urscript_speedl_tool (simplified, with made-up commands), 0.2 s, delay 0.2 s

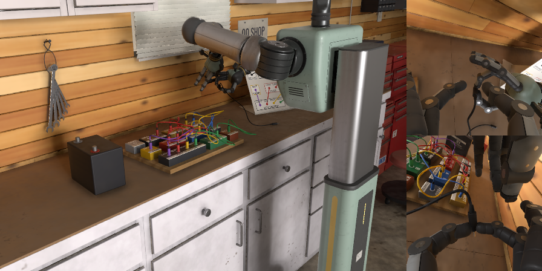R 69 464 2017, -75 43 -51, -66 -52 54, 5, tips 0 -13 128, 23 78 145, 0 10 130, -23 78 145. L 43 399 1998, -5 75 66, 74 -42 53, 23, tips 0 21 145, 23 -98 133, 0 -20 147, -23 -103 129. Base. Camera 658, -1 33 94, 100 2 0

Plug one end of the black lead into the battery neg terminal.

right: speedl(in_tool([0.000, 0.000, 0.000, 0.00, 0.00, 0.00]), a=5)
right: rq_move(255)
right: set_thumb([0.000, 0.000, 0.000])
right: set_index([0.000, 0.000, 0.000])
right: set_middle([0.000, 0.000, 0.000])
right: set_ring([0.000, 0.000, 0.000])
left: speedl(in_tool([-0.062, 0.007, 0.053, -0.05, 0.03, -0.02]), a=5)
left: rq_move(206)
left: set_thumb([0.000, 0.000, 0.000])
left: set_index([0.000, 0.000, 0.000])
left: set_middle([0.000, 0.000, 0.000])
left: set_ring([0.000, 0.000, 0.000])
set_base([0.000, 0.000, 0.00])
